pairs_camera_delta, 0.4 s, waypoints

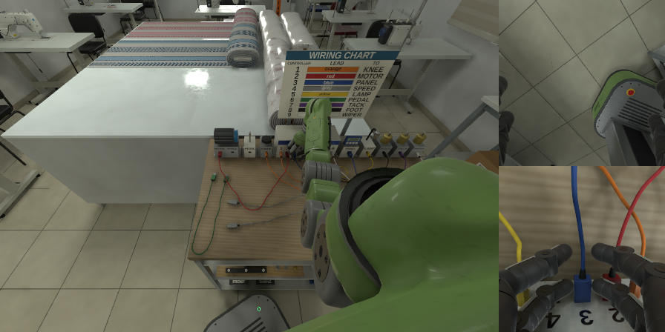R 221 -46 905, -15 66 74, -99 -3 -17, 16, tips 19 -16 147, 18 16 146, -18 17 147, -18 -16 147. L -566 520 467, 0 65 76, 61 -60 51, 126, tips 18 74 147, 18 -74 147, -18 -74 147, -18 74 147. Base. Head -30 50. Camera 719, 0 -64 -76

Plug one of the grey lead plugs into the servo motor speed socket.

R: position x=-19 y=+12 z=-41 rotation rx=+1.1 ry=-2.7 rz=-7.0 grip=+1 thumb thumb_x=+0 thumb_y=+0 thumb_z=+0 index index_x=+0 index_y=+0 index_z=+0 middle middle_x=+0 middle_y=-1 middle_z=+0 ring ring_x=+0 ring_y=+0 ring_z=+0 | L: position x=+0 y=+0 z=+0 | base forward=+0 left=+0 turn_left=+0.0
